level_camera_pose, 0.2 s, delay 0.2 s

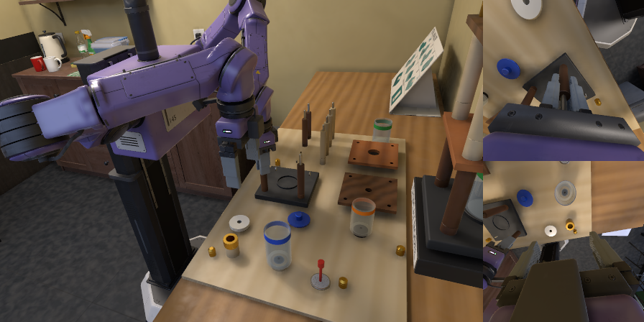R -33 364 558, 0 100 0, -39 0 -92, 94. L 8 511 774, 1 100 0, -33 0 94, 19. Base. Camera 627, -6 53 85, 99 10 0
R492591389500600500461500408094 L502628444501600500467500594019 B500500500

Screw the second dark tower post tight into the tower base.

R492591390 L502628443500600500567500574000
